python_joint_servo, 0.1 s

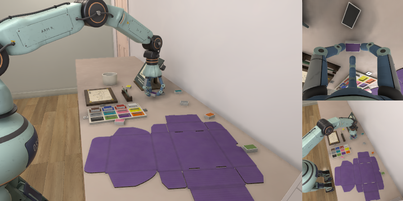R joints -27 59 53 -4 60 116, 581 306 32, 0 0 -100, 4 -100 0, 39, tips 0 -29 146, 25 16 146, -21 12 145. Torso joints 278. Base. Camera 242 -783 418, 27 90 -35, 96 -29 0
arm.servo_j([-0.468, 1.033, 0.932, -0.067, 1.052, 2.028])
arm.gripper.move(0.039)
arm.move_thumb(0.000, -0.029, 0.146)
arm.move_index(0.025, 0.016, 0.146)
arm.move_middle(-0.021, 0.012, 0.145)
torso.move(0.278)
base.move(0.000, 0.000, 0.000)

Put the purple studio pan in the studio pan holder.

arm.servo_j([-0.451, 0.912, 1.126, -0.067, 0.979, 1.902])
arm.gripper.move(0.021)
arm.move_thumb(0.000, -0.025, 0.145)
arm.move_index(0.020, 0.011, 0.144)
arm.move_middle(-0.018, 0.010, 0.145)
